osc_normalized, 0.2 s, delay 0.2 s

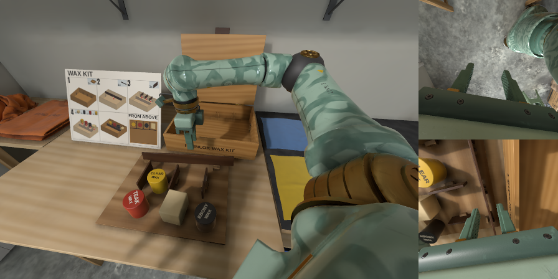R 492 -288 114, -3 -2 -100, 60 -80 -1, 33. L 378 240 238, -1 0 -100, -94 -34 0, 54. Base. Head -46 40. Camera 192 -61 436, 53 -55 -64, -72 -70 0

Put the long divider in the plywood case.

[0.025, 0.029, -0.088, 0.000, 0.000, 0.000, 0.39, 0.000, 0.000, 0.000, 0.000, 0.000, 0.000, 0.01, 0.000, 0.000, 0.000, 0.000, 0.000]
